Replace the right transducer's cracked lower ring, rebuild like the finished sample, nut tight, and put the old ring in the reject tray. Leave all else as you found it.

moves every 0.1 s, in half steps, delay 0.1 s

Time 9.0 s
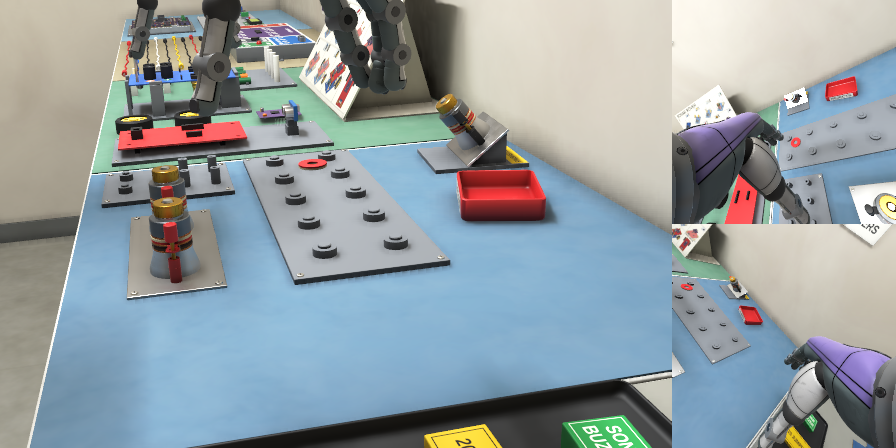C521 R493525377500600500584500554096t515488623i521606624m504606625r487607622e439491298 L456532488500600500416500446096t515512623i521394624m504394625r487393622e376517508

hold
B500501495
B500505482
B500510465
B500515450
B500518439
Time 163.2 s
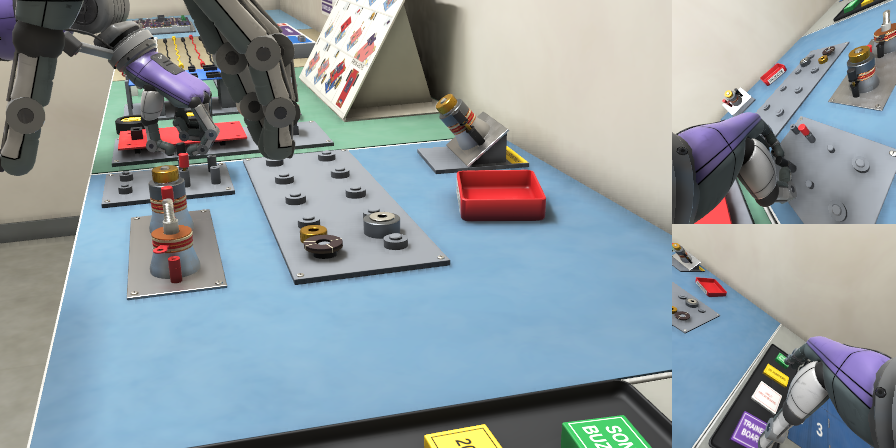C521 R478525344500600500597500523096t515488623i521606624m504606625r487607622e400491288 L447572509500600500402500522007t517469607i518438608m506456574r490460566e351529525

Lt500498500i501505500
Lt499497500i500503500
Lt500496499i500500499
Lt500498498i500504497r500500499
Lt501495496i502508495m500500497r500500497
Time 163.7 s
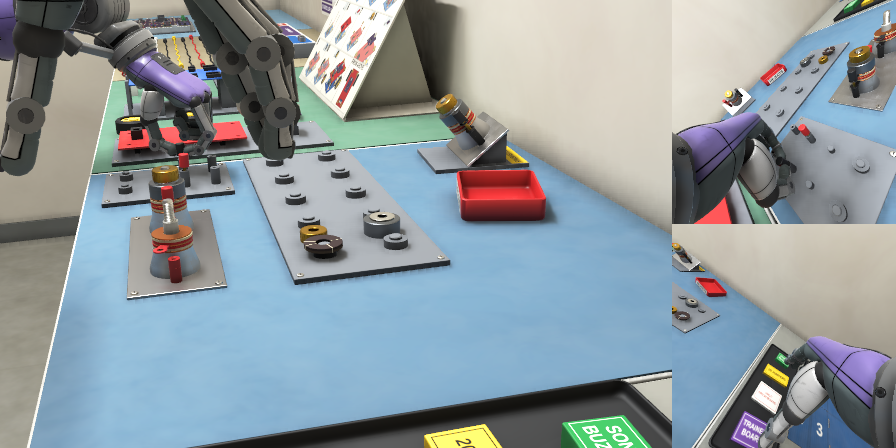C521 R478525344500600500597500523096t515488623i521606624m504606625r487607622e400491288 L447572509500600500402500522001t517466607i518442609m506456574r490460566e351529525

Lt501493495i502511494
Li502510495m500500497r500500497
Lt501492497i502510495m500500497r500500497
Lm500500497r500500497
Li502510495m500500497r500500497
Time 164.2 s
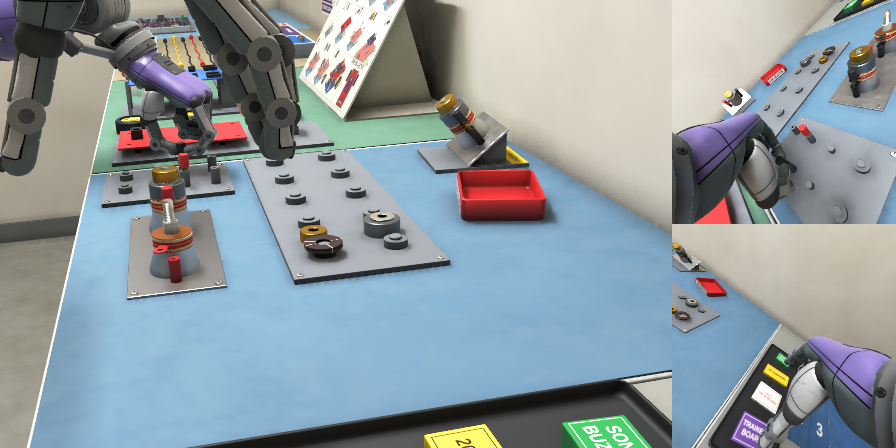C521 R478525344500600500597500523096t515488623i521606624m504606625r487607622e400491288 L447572509500600500402500522000t518465605i519444608m506456570r490460562e351529525

L498496499m500500497r500499497
L500476500
L501452498m500500497r500499498
L499436491
L502436479m500499497r500499498
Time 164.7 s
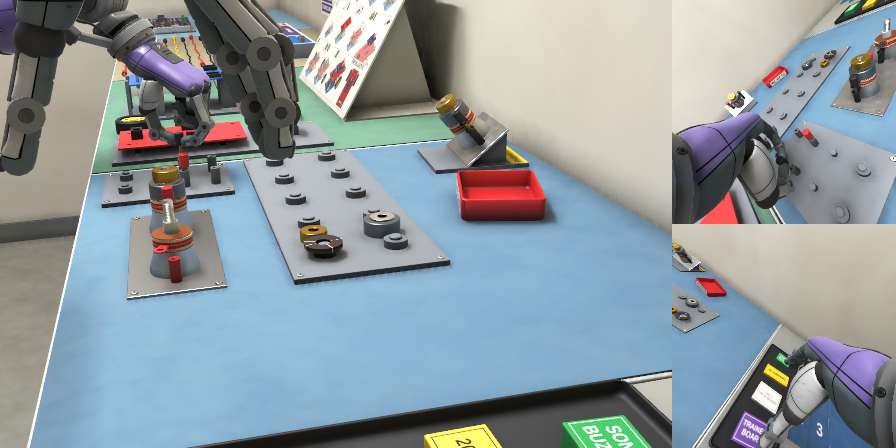C521 R478525344500600500597500523096t515488623i521606624m504606625r487607622e400491288 L447567509500600500402500522000t517465606i521444608m506456566r490459558e351529525

L509448449
L512464420
Re500500500 L515476400e543478501
L518484392e553472499
L517486390e560472497
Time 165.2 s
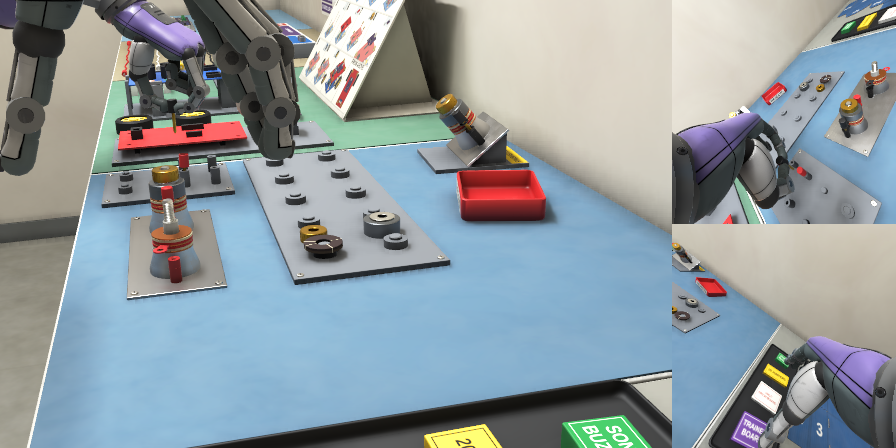C521 R478525344500600500597500523096t515488623i521606624m504606625r487607622e400491288 L449555493500600501402500522000t517465606i521444608m506455563r490458556e359525526

L518490388e573472492
L517490390498502499500e578470485
L517492390e583466479
L516490392e586464472
L515490393t503492496r500499500e590466462
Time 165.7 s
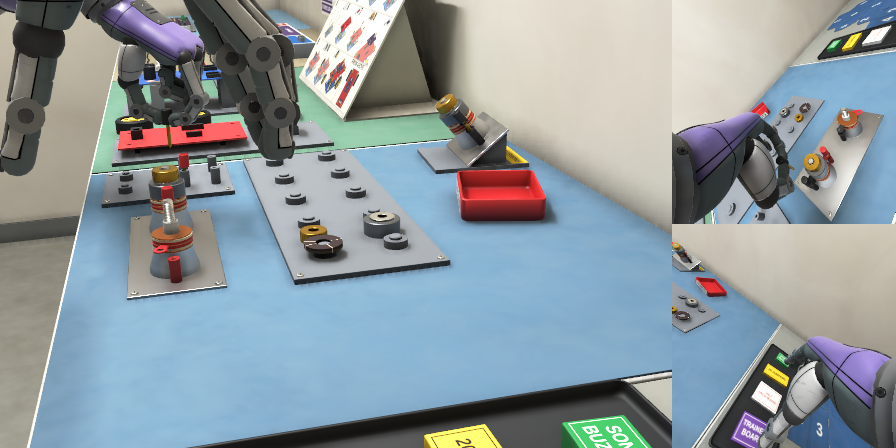C521 R478525344500600500597500523096t515488623i521606624m504606625r487607622e400490288 L454551463500600501403500523000t517465606i521444608m506455563r490458556e379517523

L515504400e585470458
L515520415
L508536445
L504548469
L501544487
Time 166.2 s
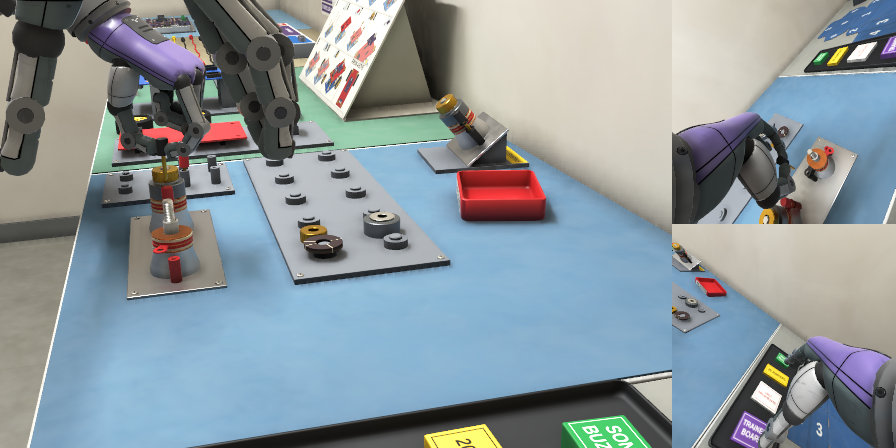C521 R478525344500600500597500523096t515488623i521606624m504606625r487607622e400491288 L458554440500600501403500523001t519465606i521444608m506455563r490457556e400511513

L500534496
L500518500
hold
hold
L500500500
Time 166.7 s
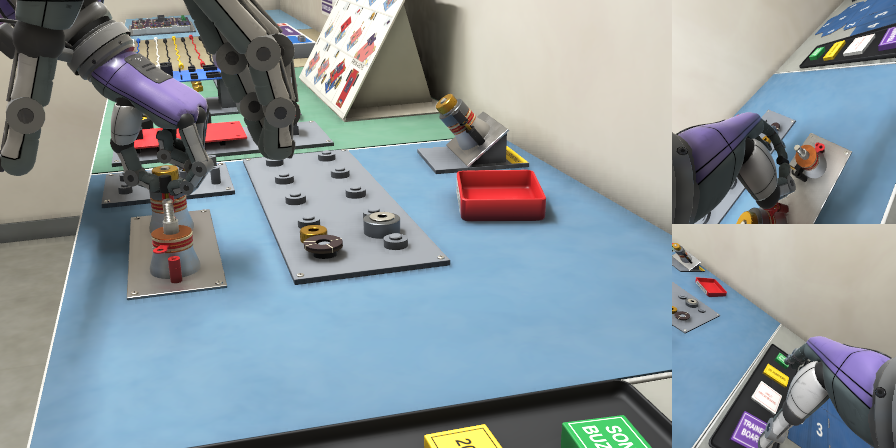C521 R478525344500600500597500523096t515488623i521606624m504606625r487607622e400491288 L458562438500600500403500523001t519465606i521444608m506455563r490457556e402514513

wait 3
L499502502505500498500
L501506503510498498500
L501514503508498497500
L499518502504500500500
L499512502
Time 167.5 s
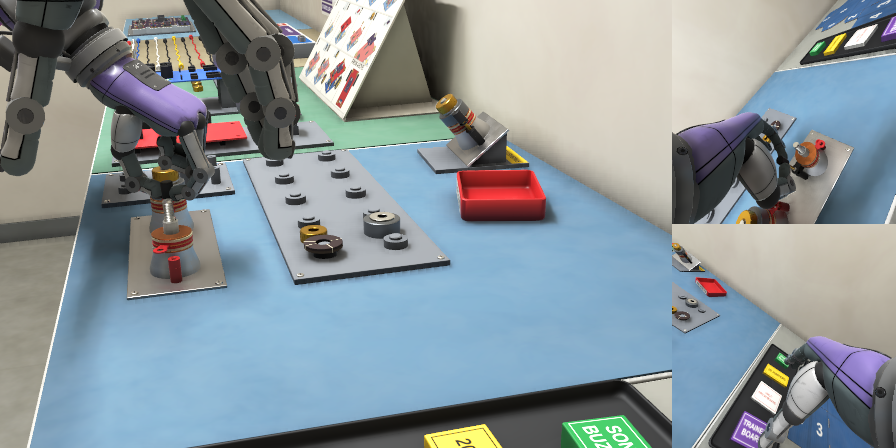C521 R478525344500600500597500523096t515488623i521606624m504606625r487607622e400491288 L458564438502600505403501522001t519465606i521444608m506455563r490457556e403514512

L500504500
hold
hold
Lt503488494i501514491
Lt503486493i501515489
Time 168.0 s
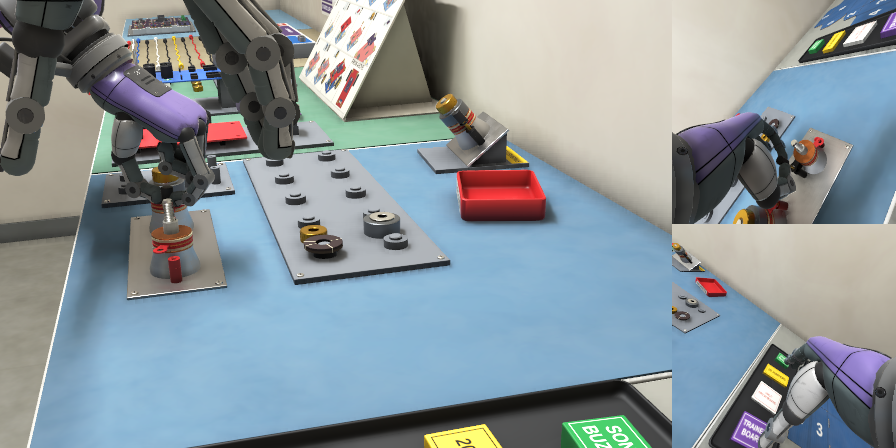C521 R478525344500600500597500523096t515488623i521606624m504606625r487607622e400491288 L458565439501600505403500522001t519465606i521444608m506455563r490457556e404515512

Lt503485493i502516490
L500502500i503515491
L500508500
L500516500e499500502
L502522501
